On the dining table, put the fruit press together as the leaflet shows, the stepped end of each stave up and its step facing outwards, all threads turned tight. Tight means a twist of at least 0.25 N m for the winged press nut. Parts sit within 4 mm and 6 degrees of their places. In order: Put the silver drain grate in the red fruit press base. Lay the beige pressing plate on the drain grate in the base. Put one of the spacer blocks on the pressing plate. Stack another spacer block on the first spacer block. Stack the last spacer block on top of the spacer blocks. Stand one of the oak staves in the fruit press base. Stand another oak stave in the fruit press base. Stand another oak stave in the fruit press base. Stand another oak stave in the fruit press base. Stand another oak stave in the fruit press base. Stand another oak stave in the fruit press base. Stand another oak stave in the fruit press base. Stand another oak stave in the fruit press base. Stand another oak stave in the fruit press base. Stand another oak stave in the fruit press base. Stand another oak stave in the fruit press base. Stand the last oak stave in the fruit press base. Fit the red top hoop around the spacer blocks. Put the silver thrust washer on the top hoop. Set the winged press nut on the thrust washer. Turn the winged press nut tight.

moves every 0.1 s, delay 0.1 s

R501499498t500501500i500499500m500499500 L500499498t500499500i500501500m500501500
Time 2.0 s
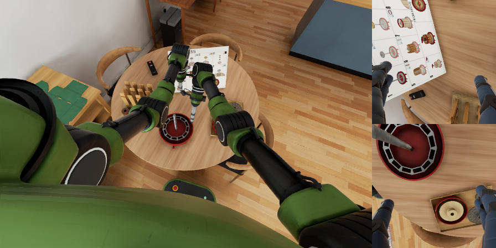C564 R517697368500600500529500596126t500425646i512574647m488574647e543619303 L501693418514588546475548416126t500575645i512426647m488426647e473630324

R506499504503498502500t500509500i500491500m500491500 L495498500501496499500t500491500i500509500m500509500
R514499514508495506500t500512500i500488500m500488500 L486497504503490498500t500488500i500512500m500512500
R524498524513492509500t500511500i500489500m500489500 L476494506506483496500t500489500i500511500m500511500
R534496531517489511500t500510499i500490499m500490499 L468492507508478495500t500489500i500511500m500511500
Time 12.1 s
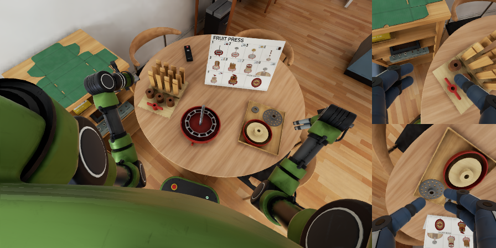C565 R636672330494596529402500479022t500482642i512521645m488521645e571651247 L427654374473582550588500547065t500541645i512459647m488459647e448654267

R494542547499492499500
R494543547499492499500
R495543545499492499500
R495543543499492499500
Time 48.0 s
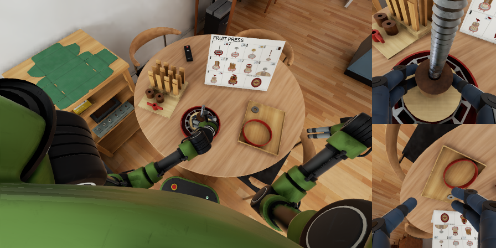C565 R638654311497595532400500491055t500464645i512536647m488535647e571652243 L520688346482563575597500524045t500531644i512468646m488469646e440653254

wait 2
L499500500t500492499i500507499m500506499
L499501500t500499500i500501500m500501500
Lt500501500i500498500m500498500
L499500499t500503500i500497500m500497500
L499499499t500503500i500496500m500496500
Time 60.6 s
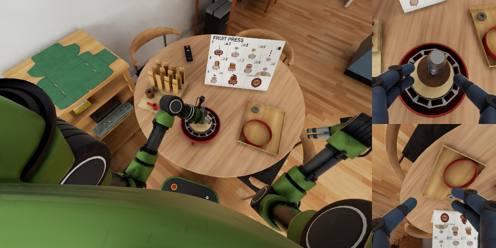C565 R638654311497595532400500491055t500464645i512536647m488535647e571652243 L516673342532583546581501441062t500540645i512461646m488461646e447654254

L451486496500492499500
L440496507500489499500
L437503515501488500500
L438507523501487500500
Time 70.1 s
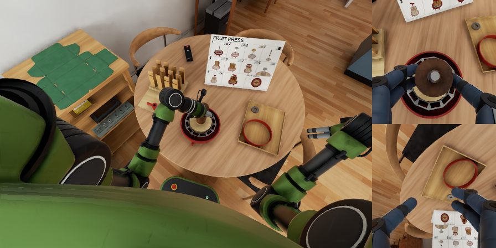C565 R638654311497595532400500491055t500464645i512536647m488535647e571652243 L520667347534582547581500441044t500530645i512469646m488468646e449654260

hold
L499502499
hold
hold
L499501499t500492499i500507499m500508499
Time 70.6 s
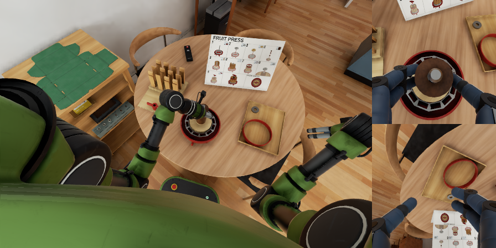C565 R638654311497595532400500491055t500464645i512536647m488535647e571652243 L519669347534581547581500441046t500531645i512469646m488468647e449654259

Lt500501500i500501500m500501500
Lt500501500i500498500m500499500
L499500499t500502500i500497500m500497500
Lt500503500i500496500m500496500
L499497499t500507500i500494500m500493500
L497492496t500507500i500494500m500495500
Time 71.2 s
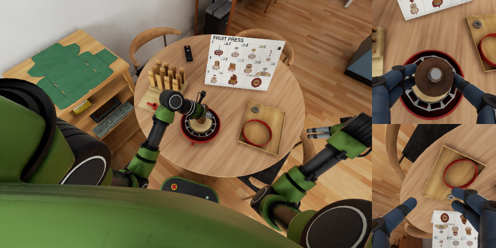C565 R638654311497595532400500491055t500464645i512536647m488535647e571652243 L519669347534582547581500441054t500536645i512465646m488464647e449654259

L493485491
L488477486500499500500
L483473484501496500500
L473475489501490499500
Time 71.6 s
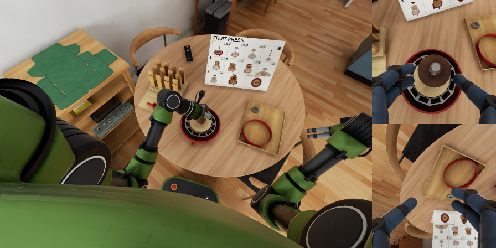C565 R638654311497595532400500491055t500464645i512536647m488535647e571652243 L516663343534581547581500442062t500540645i512461646m488461647e448654257

L464481497501484499500
L456488507501480499500
L454492514502477499500
L454495520502476500500
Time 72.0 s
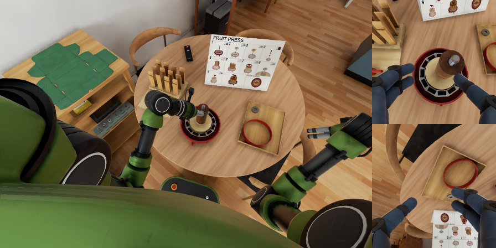C565 R638654311497595532400500491055t500464645i512536647m488535647e571652243 L505658344526581553590500456062t500540645i512461646m488461647e446654252

L455497524503476500500
L456499527503476500500
L457500529503476500500
L459501531503476500500
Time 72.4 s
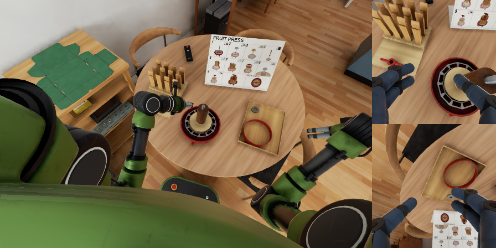C565 R638654312497595532400500491055t500464645i512536647m488535647e571652243 L488657353509579561599500486062t500540645i512461646m488461646e447653248

L461502533503476500500
L463503535503476500500
L464503537502476501500
L466504538502476501500
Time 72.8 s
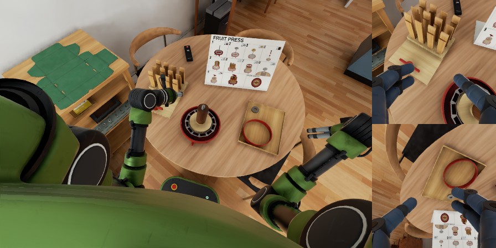C565 R638654312497595532400500491055t500464645i512536647m488535647e571652243 L475658365492577563599500514062t500540645i512461646m488461646e448654252

L468504540502476501500
L469505541503476501500
L471505542503476501500
L473506543503476501500
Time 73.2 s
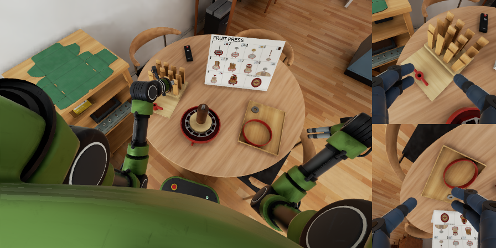C565 R638654311497595532400500491055t500464645i512536647m488535647e571652243 L464660379474576560591500540062t500540645i512461646m488461647e450654261

L475506545503477502500
L477507546502477502500
L478508547502477502500
L480509547502476502500
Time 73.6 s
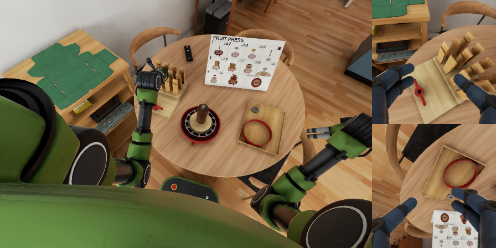C565 R638654311497595532400500491055t500464645i512536647m488535647e571652243 L455662394457574552577500564062t500540645i512461646m488461647e452653275

L482510548502476502500
L484512548502476502500
L486514548502477502500
L490518544502478502500
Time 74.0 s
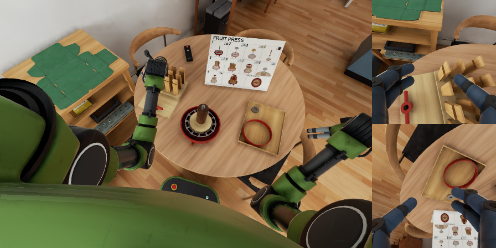C565 R638654311497595532400500491055t500464645i512536647m488535647e571652243 L449666410443572539556501583062t500540645i512461646m488461647e456649292

L493521538502480502500
L497523525501486501500
L499523512
L500517503501497500500
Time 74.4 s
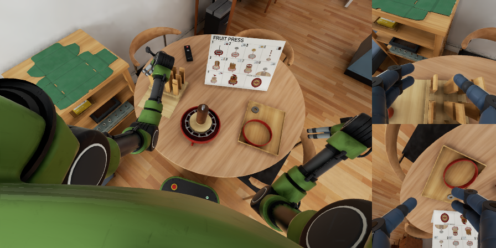C565 R638654311497595532400500491055t500464645i512536647m488535647e571652243 L447674420435571528540501592062t500540645i512461646m488461647e459643303

hold
hold
hold
hold
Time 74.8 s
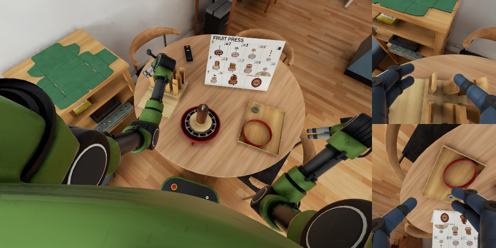C565 R638654311497595532400500491055t500464645i512536647m488535647e571652243 L447676420435571528539500592062t500540645i512461646m488461646e459643304

Lt500496500i500504500m500504500
Lt500488500i500512500m500512500
Lm500512500
Lt500489500i500512500m500512500
Lt500489500i500512500m500512500
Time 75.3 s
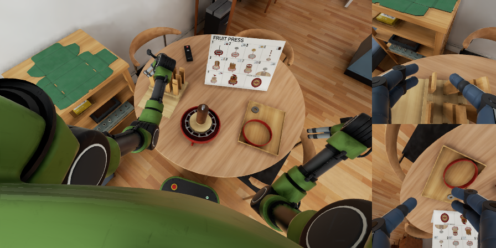C565 R638654311497595532400500491055t500464645i512536647m488535647e571652243 L447676420435571528539500592042t500530645i512471646m488471647e459643303

Lt500498500i500501500m500502500
Lt500493499i500505499m500506499
Lt500496500i500504500m500504500
Lt500495499i500505499m500505499
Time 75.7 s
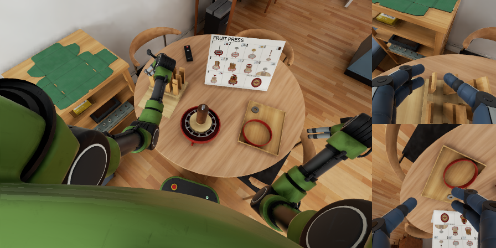C565 R638654311497595532400500491055t500464645i512536647m488535647e571652243 L447676420435571528539500592027t500522645i512478646m488479646e459643303

Lt500499501i500501500m500502500
Lt500498500i500502500m500503500
Lt500492497i500506498m500507498
Lt500498500i500501500m500501500
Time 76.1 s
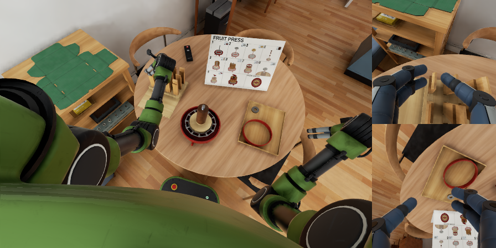C565 R638654311497595532400500491055t500464645i512536647m488535647e571652243 L447676420435571528539500592017t500517644i512482646m488484646e459643303

L500503500t500502501i500499501m500498501
L501507501
L501511501t500503501m500497501
L501512500500501500500
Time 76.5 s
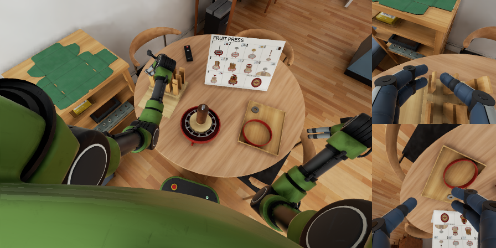C565 R638654311497595532400500491055t500464645i512536647m488535647e571652243 L447678420435571528539500592019t500519645i512482646m488483647e459643304

L500513499m500499500
L499513498
L499514497500500500500
L498514496
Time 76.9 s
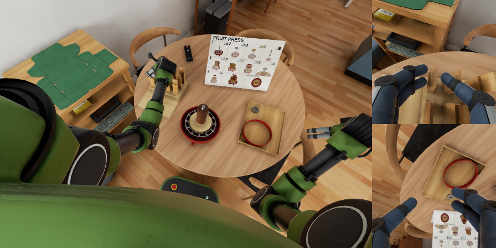C565 R638654311497595532400500491055t500464645i512536647m488535647e571652243 L447682420435571528540500592021t500519645i512482647m488482647e459643304

L499513497
L499511498
L499508498
hold
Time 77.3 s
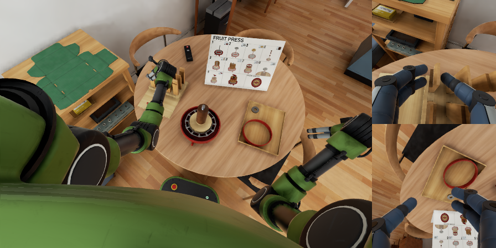C565 R638654311497595532400500491055t500464645i512536647m488535647e571652243 L447687420435571528540500592021t500519645i512482647m488481647e459643303

hold
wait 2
Lt500496500i500505500m500505500
hold
L500500500t500495500i500505500m500505500
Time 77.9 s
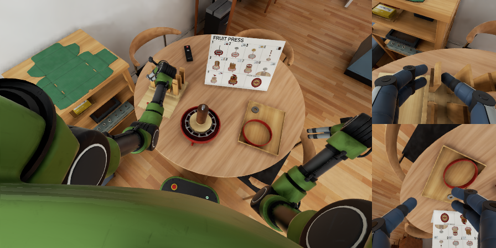C565 R638654311497595532400500491055t500464645i512536647m488535647e571652243 L447687419435571528540500592017t500518645i512484647m488483647e459643303

Lt500495500i500505500m500506500
Lt500495500i500505500
Lt500495498i500504499m500505498
Lt500485492i500511495m500514494
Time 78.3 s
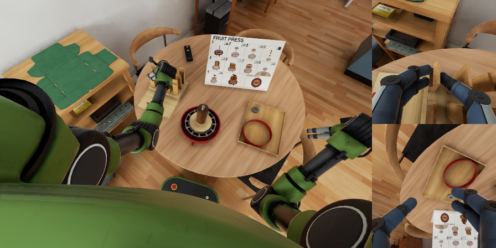C565 R638654311497595532400500491055t500464645i512536647m488535647e571652243 L447688420435571528540500592009t500514646i512489647m488486648e459643303

Lt500478487i500516492m500520490
L499499499t500481489i500513493m500518491
Lt500480490i500514493m500521490
L499495499t500478489i500515493m500523489
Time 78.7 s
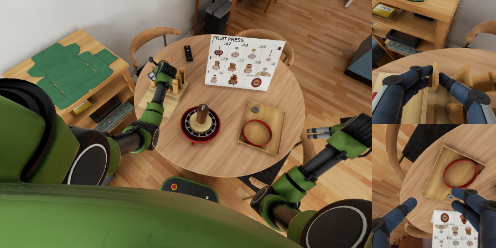C565 R638654311497595532400500491055t500464645i512536647m488535647e571652243 L447688420435571528540501592005t500511644i512492645m488487647e459643303

L500487499t500476487i500517492m500525488
L500476499
L500466499500501500500
L497463494500505500500
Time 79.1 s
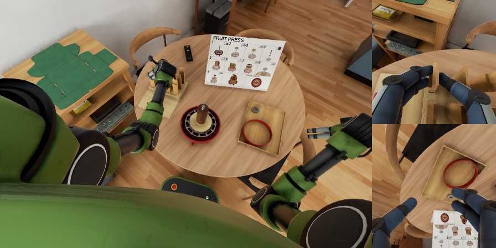C565 R638654311497595532400500491055t500464645i512536647m488535647e571652243 L447683419435571528540500592005t500511644i512492645m488487647e459643303

L492467485499511500500
L488473474499518500500
L486477466499522500500
L487480462500524501500
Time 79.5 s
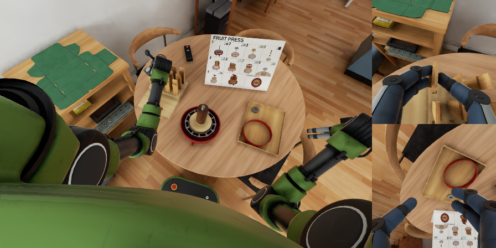C565 R638654311497595532400500491055t500464645i512536647m488535647e571652243 L445673414440571536552501585005t500511644i512492645m488487647e455648293

L489481460500524501500
L492482459500525501500
L495482459499525501500t500477488m500524488
L500482459499525501500
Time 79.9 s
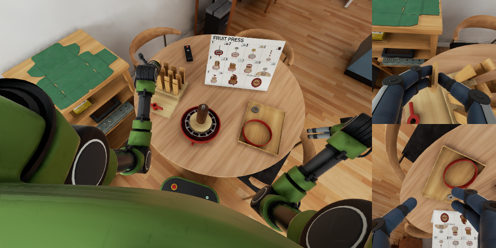C565 R638654311497595532400500491055t500464645i512536647m488535647e571652243 L442666402452571551574502567005t500511644i512492645m488487647e451653277

L506483460499525501500
L512484463499525501500
L519485466500525501500
L525487470500524500500
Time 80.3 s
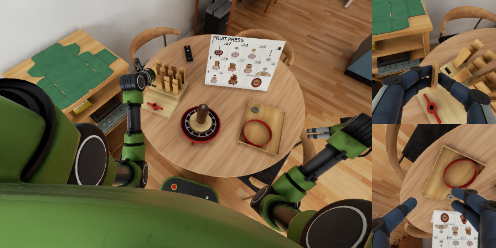C565 R638654311497595532400500491055t500464645i512536647m488535647e571652243 L445661389467571563590503543005t500511644i512492645m488487647e450654266

L531489474499524500500
L534492479499525501500
L537494484499525501500
L539496487499525501500
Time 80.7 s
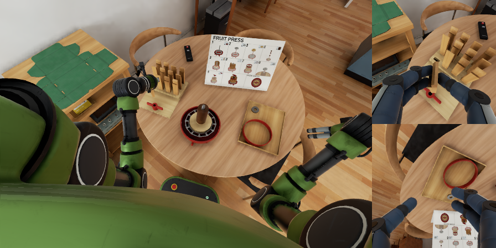C565 R638654311497595532400500491055t500464645i512536647m488535647e571652243 L454657382483570569598504520005t500511644i512492645m488487647e450654262

L540498489499525501500
L540499491500525501500
L540501492500525500500
L540502493500525500500
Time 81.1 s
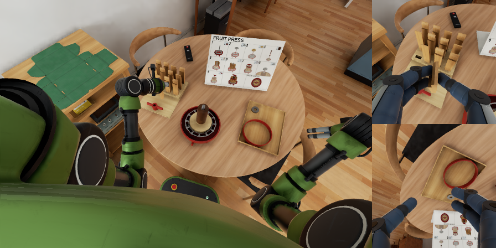C565 R638654311497595532400500491055t500464645i512536647m488535647e571652243 L470657378505570571599506487005t500511644i512492645m488487647e450654263

L540504493500525500500
L540505492500525500500
L539507491500525500500
L539508490500525501500
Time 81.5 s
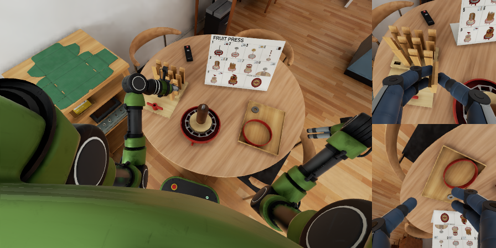C565 R638654311497595532400500491055t500464645i512536647m488535647e571652243 L484658375525570567591506460005t500511644i512492645m488487647e450654268

L538510488500525501500
L536512486500525501500
L533515482500525500500
L529516479500523500500
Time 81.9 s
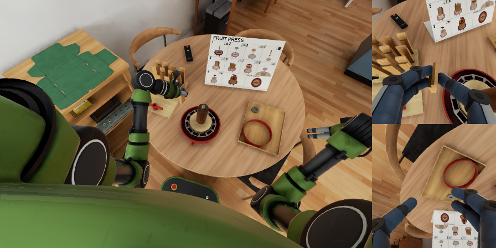C565 R638654311497595532400500491055t500464645i512536647m488535647e571652243 L497662371541571557576508435005t500511644i512492645m488487647e451653271

L525516478500518500500t500478489i500516492m500525487
L520514478500512500500
L516513480
L511509485500503500500
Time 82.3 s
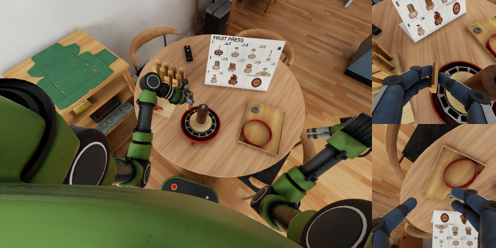C565 R638654311497595532400500491055t500464645i512536647m488535647e571652243 L506667364552571548561508421005t500511644i512492645m488487646e452654270

L505505491
hold
hold
hold
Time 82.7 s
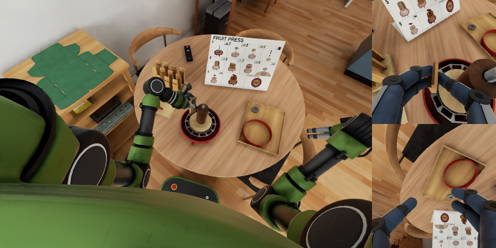C565 R638654311497595532400500491055t500464645i512536647m488535647e571652243 L508669361553571547560508421005t500511644i512492645m488487646e451654268

L500501499
L500502499
L500504499500499500500
L500505499
L500506499
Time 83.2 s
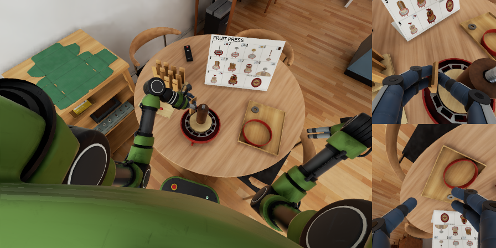C565 R638654311497595532400500491055t500464645i512536647m488535647e571652243 L508670361552571547560508421005t500511644i512492645m488487646e451654268

L500506499
L499506499
L499506499
L499506499
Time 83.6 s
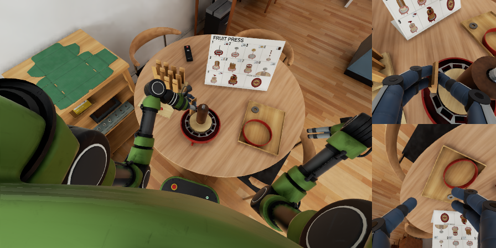C565 R638654311497595532400500491055t500464645i512536647m488535647e571652243 L508672361552571547561508421005t500511644i512492645m488487646e451654267

L499506499
L500506499
L500506499
L500506499m500526486
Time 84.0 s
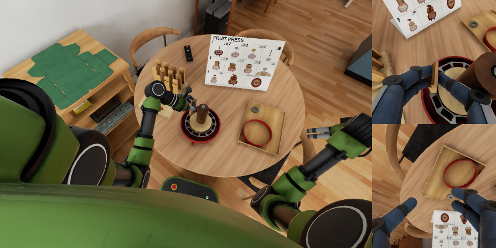C565 R638654311497595532400500491055t500464645i512536647m488535647e571652243 L508675361552571547561508421005t500511644i512492645m488487646e451654266

L499506499
L499506499
L499506500
L499505500
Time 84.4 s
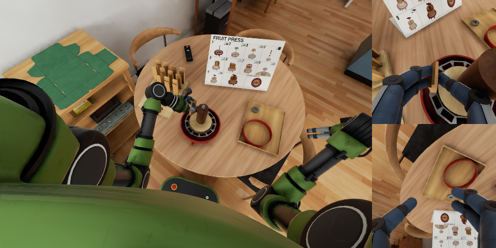C565 R638654311497595532400500491055t500464645i512536647m488535647e571652243 L508677361552571547561508421005t500511644i512492645m488487646e451654266

L499504500
L500503499
hold
hold
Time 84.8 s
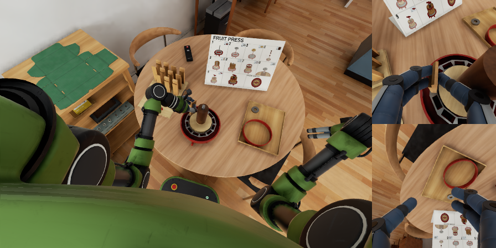C565 R638654311497595532400500491055t500464645i512536647m488535647e571652243 L508678361552571547561508421005t500511644i512492645m488488646e451654266

L499499500
hold
hold
hold
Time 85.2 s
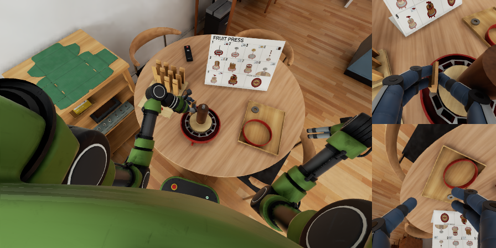C565 R638654312497595532400500491055t500464645i512536647m488535647e571652243 L508678362552571547561508421005t500511644i512492645m488488646e451654266

hold
hold
L500500499t500485494i500511496m500518492
L500501499t500496499i500503499m500505499
Lt500501500i500499500m500499500
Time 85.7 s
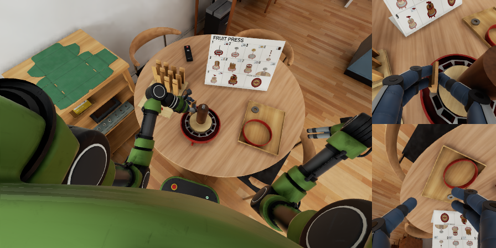C565 R638654311497595532400500491055t500464645i512536647m488535647e571652243 L508678361552571547561508421006t500512644i512491646m488487647e451654266

L499500499t500502500i500498500m500498500
Lt500503499i500497499m500497499
L499497500t500503500i500497500m500497500
L499489500t500503500i500497500m500497500
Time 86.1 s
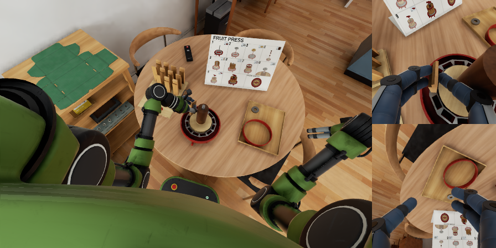C565 R638654311497595532400500491055t500464645i512536647m488535647e571652243 L508678361552571547561508421012t500515644i512488645m488484646e451654266

L499480500i500495501
L499471500501499499500t500502501i500495501
L499467500501498497500t500502501i500496501
L497471504504495492500
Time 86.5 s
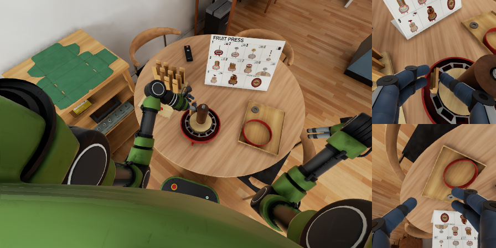C565 R638654311497595532400500491055t500464645i512536647m488535647e571652243 L508670362552570548562508422018t500518645i512483646m488482647e451654267

L496478508506491487500
L493484514508485482500i500499500
L490486520509481478500t500501500i500499500
L488489526509478475500
